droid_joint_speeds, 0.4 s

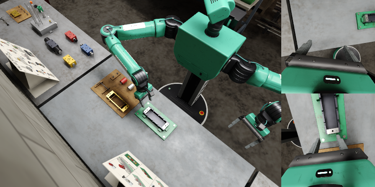R joints 88 39 -90 117 -89 71 -13, 494 -61 76, 1 33 -94, 100 0 1, 57. L joints 99 113 -78 141 -83 75 11, 359 439 195, 49 -15 -86, -31 -95 -1, 110. Torso joints 599. Base. Camera 917 256 1084, -38 -33 -86, -69 72 2

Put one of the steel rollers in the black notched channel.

[0.02, 0.58, 0.03, 0.27, 0.13, 0.11, -0.31, 0.48, 0.00, 0.00, 0.00, 0.00, 0.00, 0.00, 0.00, 0.00, -0.001, 0.000, 0.000, 0.000]
